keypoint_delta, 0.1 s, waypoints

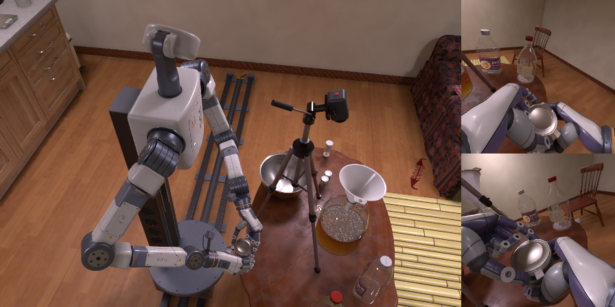R 49 1286 653, 51 57 65, 79 0 -61, 55, tips 16 10 124, 21 78 126, 4 81 125, -12 80 122, -28 76 109. L 46 1229 649, -34 71 -62, -88 -1 48, 44, tips 15 -6 125, 15 -84 125, 6 -45 63, -10 -43 56, -22 -42 51. Base. Camera 1424, 0 74 67, 100 0 0

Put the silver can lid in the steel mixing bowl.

R500501500511500491488500510t501540489i499478495m500489498r500494499l500500500 L500478499512500494486499507t502470497i503530495m500500500r500500500l500500500 B500500500
